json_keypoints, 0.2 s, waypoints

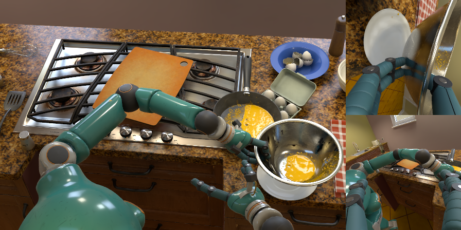R 347 -177 346, 16 96 -23, 96 -21 -19, 126, tips 0 -75 146, 12 74 147, -12 74 147. L 601 -97 129, 54 -55 -64, 44 -46 77, 0, tips 0 12 144, 12 -3 145, -12 -4 145. Camera -196 -756 1438, 39 56 -73, 78 -62 -6
{"right": {"points": [327.0, -292.0, 373.3, 276.8, -161.5, 360.0, 416.7, -192.3, 331.6], "thumb": [0.0, -74.9, 145.6], "index": [11.5, 73.6, 146.7], "middle": [-11.5, 73.6, 146.7]}, "left": {"points": [537.0, -31.0, 205.4, 605.9, -101.7, 136.4, 597.0, -92.4, 121.0], "thumb": [0.0, 11.8, 143.8], "index": [11.5, -2.6, 144.5], "middle": [-11.5, -3.8, 144.7]}}

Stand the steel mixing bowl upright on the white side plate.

{"right": {"points": [326.8, -291.8, 373.1, 276.6, -161.3, 359.9, 416.6, -192.1, 331.5]}, "left": {"points": [536.1, -29.4, 175.2, 605.6, -100.8, 107.6, 596.8, -91.7, 92.0], "thumb": [0.0, -15.7, 126.9], "index": [11.5, 14.7, 135.3], "middle": [-11.5, 18.9, 131.1]}}
